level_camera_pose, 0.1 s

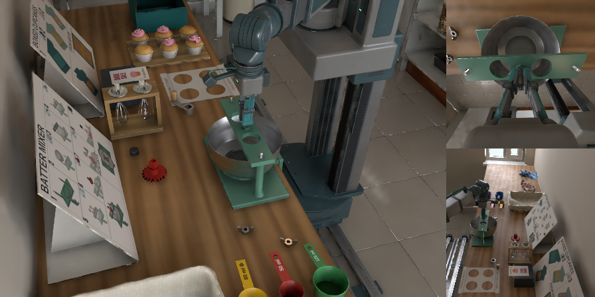R 61 716 947, -1 100 -1, -29 0 96, 9. Base. Camera 885, 0 65 76, 100 -1 0
R515679487499600499471500596009 B500500500

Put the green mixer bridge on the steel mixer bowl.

R515679487499600499471500596032
